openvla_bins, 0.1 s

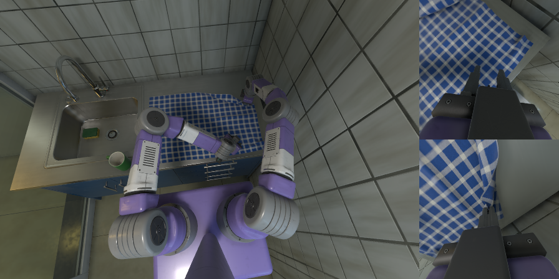R 214 -218 1090, 0 23 97, 28 -93 22, 2. L 136 11 966, 35 -12 93, 67 73 -16, 40. Camera 973, 0 -41 -91

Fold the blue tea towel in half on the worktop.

127 139 130 121 125 118 8 109 131 125 120 122 119 107
